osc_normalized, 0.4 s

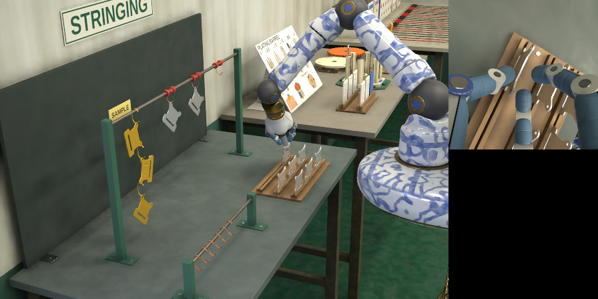R 515 -131 89, -1 -54 -84, -100 0 1, 21, tips 0 -19 146, 16 9 146, -16 9 146. Base. Camera -136 1674 855, 40 -83 -38, -91 -42 -4

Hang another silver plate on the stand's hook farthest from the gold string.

[0.000, -0.001, -0.169, -0.002, -0.014, -0.015, 0.71, 0.000, 0.006, 0.000, -0.006, -0.003, 0.000, 0.000, 0.000, 0.000, 0.000, 0.000, 0.000]
